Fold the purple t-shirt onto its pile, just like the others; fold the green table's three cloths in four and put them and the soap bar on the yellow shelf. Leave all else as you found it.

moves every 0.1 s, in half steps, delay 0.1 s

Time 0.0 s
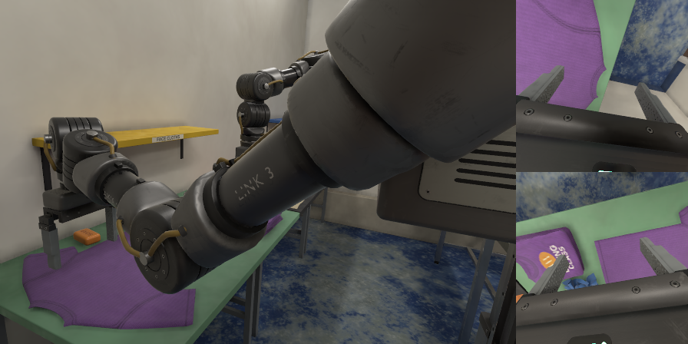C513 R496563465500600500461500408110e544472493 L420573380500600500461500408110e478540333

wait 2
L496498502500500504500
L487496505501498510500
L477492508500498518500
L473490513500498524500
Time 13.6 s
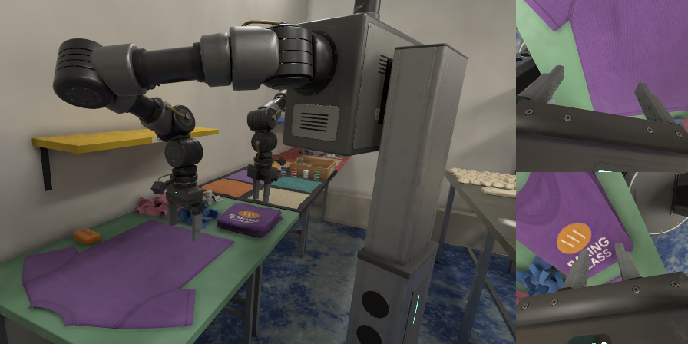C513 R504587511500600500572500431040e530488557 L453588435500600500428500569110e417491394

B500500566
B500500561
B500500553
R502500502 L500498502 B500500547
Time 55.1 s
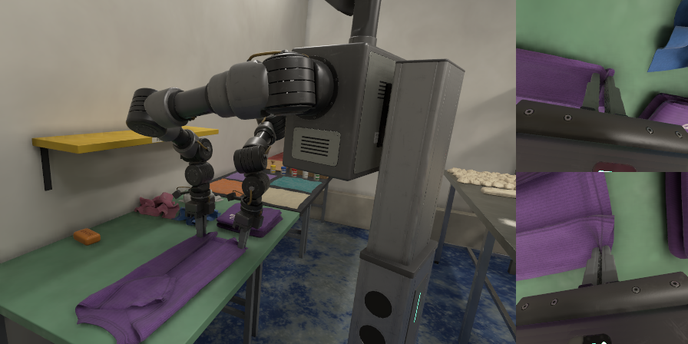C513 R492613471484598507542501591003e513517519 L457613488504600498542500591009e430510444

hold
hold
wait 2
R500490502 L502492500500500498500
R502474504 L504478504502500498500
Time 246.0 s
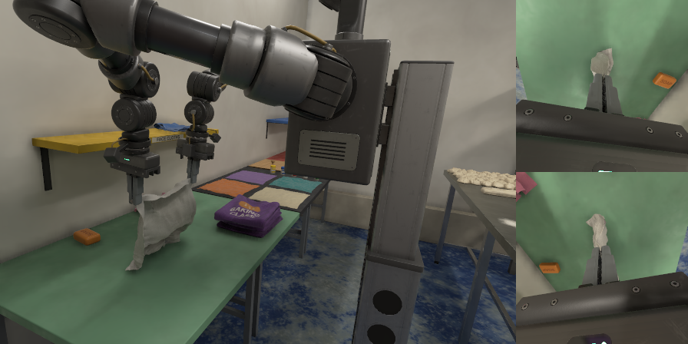C513 R451565478489599499591509460003e481469529 L427565425493599509409490540003e429468365

R544546480503502506500 L544546480
R546546480501500506500 L546546480504498504500
R546546480501500506500 L546546480503498506500
R546546482504500504500 L546546478501500506500
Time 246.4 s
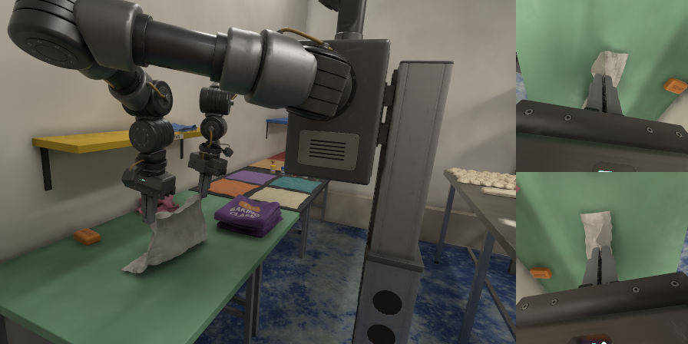C513 R460575474485599501590514459003e479477526 L437575420489599511409486539003e428475363

R546546480504500504500 L546546478502500504500e495536510
R546548478 L546546478
R546546480500500500500 L546546480500500500500
R546546480498500498500e494536475 L546546480
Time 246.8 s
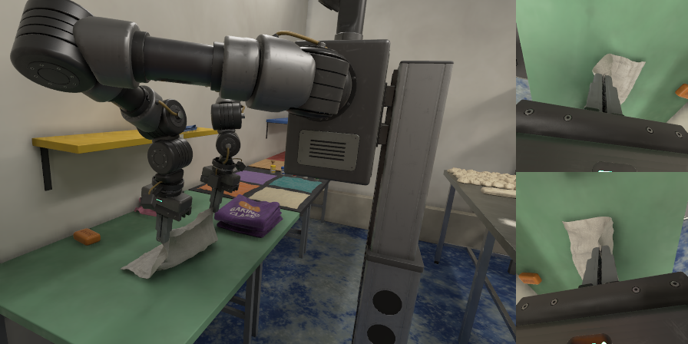C513 R470585470482598502590517459003e477485521 L446584416487598512409483538003e427483363

R548548481 L546548480498502498500
R548548479498500498500 L546548480
R548546479498500496500 L548546479498500498500e503570494
R548544479498500496500 L550544479498500496500
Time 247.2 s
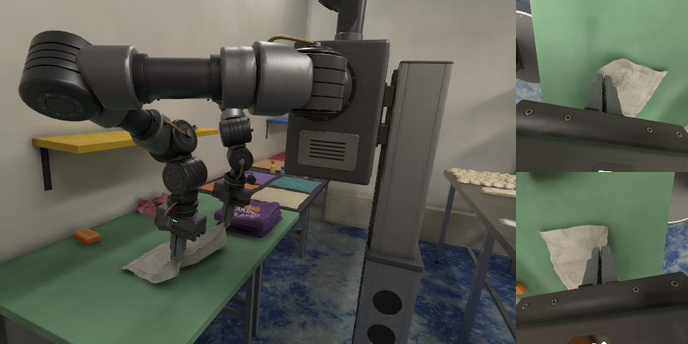C513 R480595465484599501590515459003e476493515 L456595412488599511409485539003e427494365

R548544479498500496500 L550544477499500494500
R552542477497500492500 L550544477497500494500
R552540477497498490500 L550542477497500492500
R542532482495498491500e510550497 L542532482497500492500
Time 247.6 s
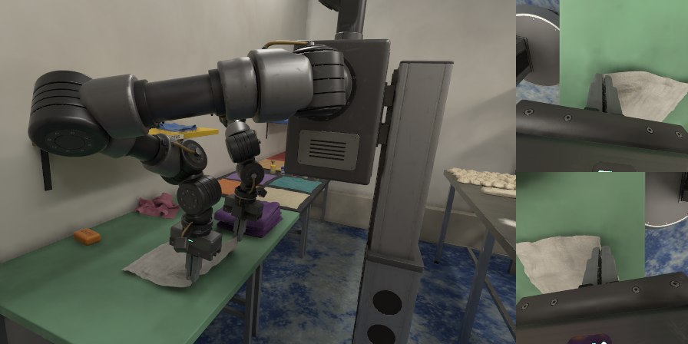C513 R490604461489599500591510459003e476504510 L466604407492599509409489539003e428507364

R531524487497500494500e511550509 L532522485497500492500
R517512494e509536509 L519510492
R506504499498500498500e506514503 L506502499498500498500
Re502502504 L502500500
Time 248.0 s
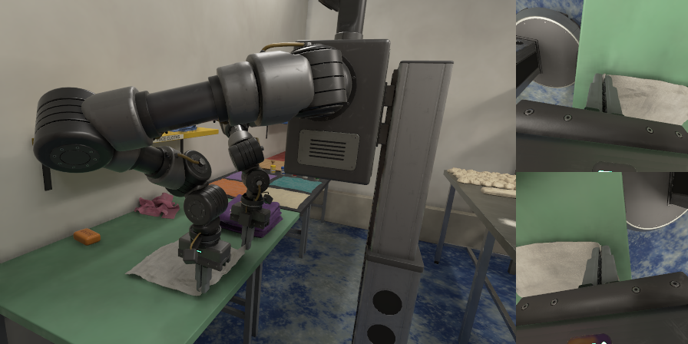C513 R496608458493600498591506459003e478513510 L472608405497600507408494540003e430513363

hold
hold
hold
R496484502498500498500 L496484502498500496500
R491468505497500494500 L491468505499502492500
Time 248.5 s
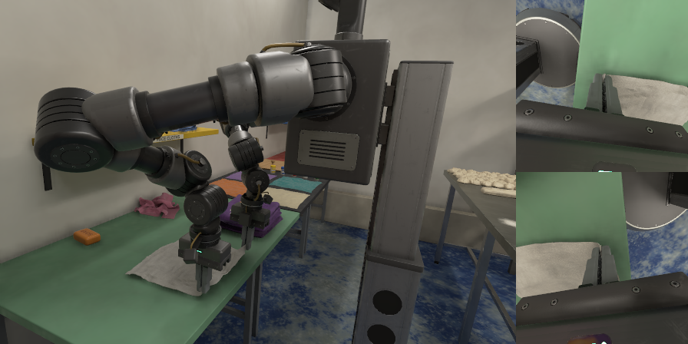C513 R496608458493600497591505459003e478513511 L472608405497600507408495540003e430513364

R481456510495500491500 L481456512497502490500
R472452515493498489500 L472452515497500488500
R464452519491498489500 L462454520497500486500
R458458522489500487500 L458458522497502486500
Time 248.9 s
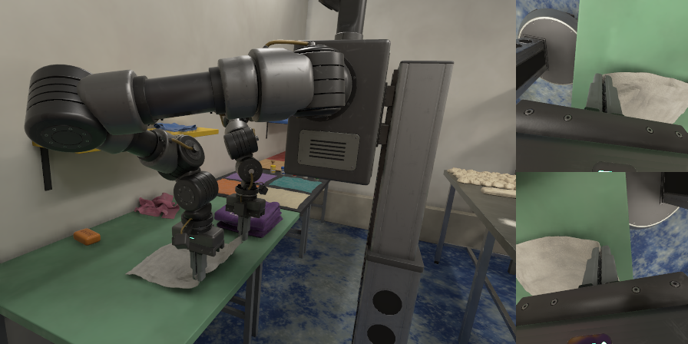C513 R492600460498600494592499460003e478506518 L468600407504600505408501540003e428504362

R454466524491500489500 L454466524497502486500
R451472527491498489500 L451470525497500486500e498462500
R449482529491498489500 L447480525497500486500e497468506
R447490529489498489500 L447490525499502486500
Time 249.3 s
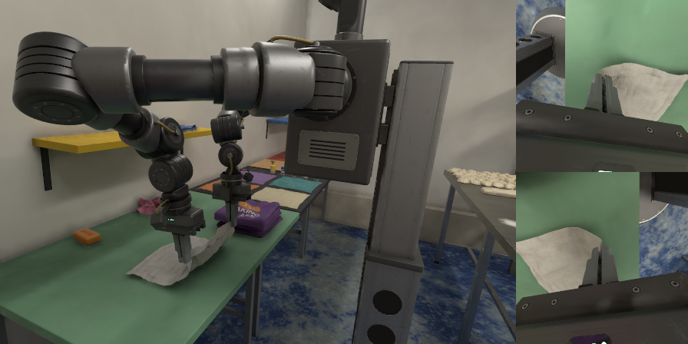C513 R483592465507599487591489461003e480500530 L459592411514599504409512541003e428494360

R445500529489498487500 L445500525497502486500
R447508527491498487500 L445510525496502483500
R447514527491498487500 L448514523496500483500
R449518527491498487500 L450518523497500486500
